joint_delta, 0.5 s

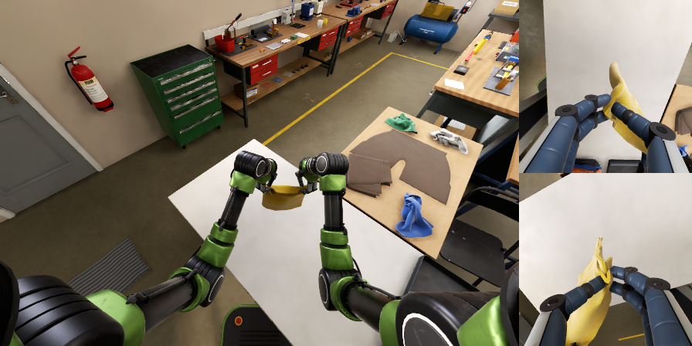R joints 0 12 112 19 -86 157, 572 -178 362, 3 3 -100, -88 -48 -4, 3, tips 0 -8 140, 12 14 145, -12 11 145. L joints -25 17 106 11 -81 167, 560 -27 374, 5 -4 -100, 75 -65 7, 0, tips 0 15 143, 12 -1 145, -12 1 144. Torso joints 843. Base. Head 0 52. Camera 111 2 1042, 62 0 -79, 0 -100 0

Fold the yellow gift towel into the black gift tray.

R502498503501498499497t500519490i500479490m500482491 L497499502497499502500t500473486i500521487m500519488 B488454419 E500500
